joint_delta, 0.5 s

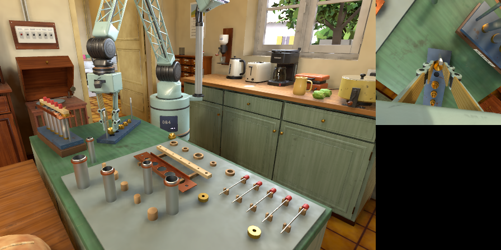R joints 20 30 118 -1 32 -8, 644 -221 70, 0 -1 -100, -20 -98 1, 32. Torso joints 38. Base. Camera 1614 143 426, -94 -1 -34, -1 100 0

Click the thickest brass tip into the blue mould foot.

R493514513475464529491 B500500500
